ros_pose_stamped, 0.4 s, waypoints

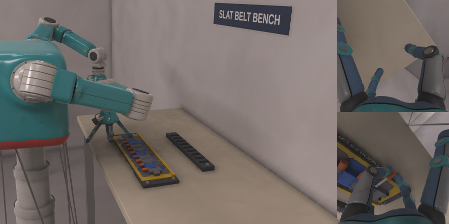R 305 65 28, 6 0 -100, -1 100 0, 7, tips 0 -10 123, 91 0 113, 0 10 123, -85 0 118. L 325 399 106, 1 0 -100, -100 -1 -1, 62, tips 0 37 123, 97 0 108, 0 -38 123, -96 0 108. Base. Camera 8 -1377 586, 34 90 -29, 94 -35 3
right_pose: {position: {x: 0.3054, y: 0.0654, z: 0.0281}, orientation: {x: -0.002, y: 1.000, z: 0.002, w: 0.031}}
right_gripper: {position: 0.0069}
right_thumb: {thumb_x: 0.0000, thumb_y: -0.0100, thumb_z: 0.1229}
right_index: {index_x: 0.0906, index_y: 0.0000, index_z: 0.1133}
right_middle: {middle_x: 0.0000, middle_y: 0.0102, middle_z: 0.1231}
right_ring: {ring_x: -0.0847, ring_y: 0.0000, ring_z: 0.1177}
left_pose: {position: {x: 0.3251, y: 0.3988, z: 0.1057}, orientation: {x: -0.712, y: 0.702, z: -0.003, w: 0.003}}
left_gripper: {position: 0.0618}
left_thumb: {thumb_x: 0.0000, thumb_y: 0.0375, thumb_z: 0.1228}
left_index: {index_x: 0.0966, index_y: 0.0000, index_z: 0.1081}
left_middle: {middle_x: 0.0000, middle_y: -0.0378, middle_z: 0.1231}
left_ring: {ring_x: -0.0964, ring_y: 0.0000, ring_z: 0.1081}
base: {forward: 0.0000, left: 0.0000, turn_left: 0.000}

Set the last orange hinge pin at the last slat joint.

right_pose: {position: {x: 0.3118, y: 0.0657, z: 0.0271}, orientation: {x: -0.006, y: 0.999, z: 0.003, w: 0.034}}
right_gripper: {position: 0.0000}
right_thumb: {thumb_x: 0.0000, thumb_y: -0.0015, thumb_z: 0.1182}
right_index: {index_x: 0.0919, index_y: 0.0000, index_z: 0.1122}
right_middle: {middle_x: 0.0000, middle_y: -0.0025, middle_z: 0.1165}
right_ring: {ring_x: -0.0879, ring_y: 0.0000, ring_z: 0.1149}
left_pose: {position: {x: 0.3252, y: 0.3988, z: 0.1057}, orientation: {x: -0.713, y: 0.701, z: -0.003, w: 0.000}}
left_index: {index_x: 0.0969, index_y: 0.0000, index_z: 0.1085}
left_middle: {middle_x: 0.0000, middle_y: -0.0382, middle_z: 0.1231}
left_ring: {ring_x: -0.0969, ring_y: 0.0000, ring_z: 0.1077}
base: {forward: -0.0001, left: 0.0000, turn_left: 0.000}
